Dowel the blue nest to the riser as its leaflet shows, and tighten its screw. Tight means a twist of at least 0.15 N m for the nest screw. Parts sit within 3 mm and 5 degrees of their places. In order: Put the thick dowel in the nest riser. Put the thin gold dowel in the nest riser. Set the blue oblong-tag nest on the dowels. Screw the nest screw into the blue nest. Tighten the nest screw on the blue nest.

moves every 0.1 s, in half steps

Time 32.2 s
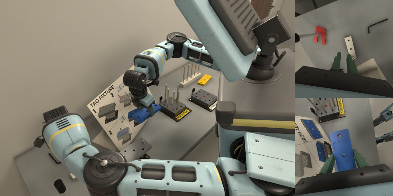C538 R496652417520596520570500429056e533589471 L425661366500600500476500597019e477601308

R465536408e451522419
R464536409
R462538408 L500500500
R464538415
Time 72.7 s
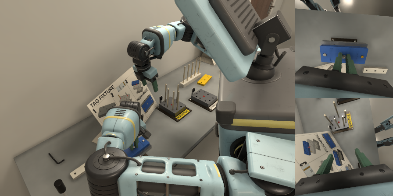C538 R501630441520596519570500428068e548573482 L483672386500600499416500445013e477600310

L500500500501504499509
L500500500500500500500
hold
hold
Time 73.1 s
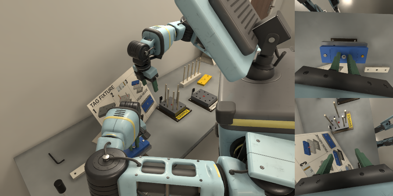C538 R501630441520596519570500428068e548573482 L483672386500600500415500447022e477600310

hold
L500476500
L501448499500500500540
L509422492500500500540
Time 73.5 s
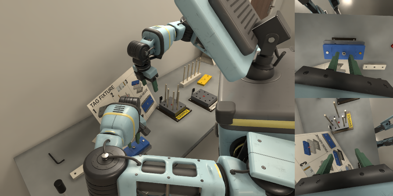C538 R501630441520596519570500428068e548573482 L483664386500600500415500447037e477598309

L518410482500500500540e503448477
L528408475500500500540e504444473
L531414469500500500540e506450469
L527436473499500499537e504466476
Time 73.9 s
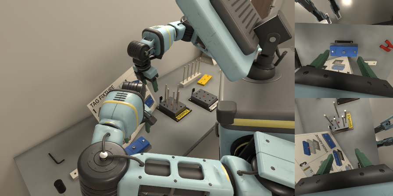C538 R501630441520596519570500428068e548573482 L489645380500600500415500447094e478587303

L517452483e504474484
L509478492
L503492497500500500500
hold
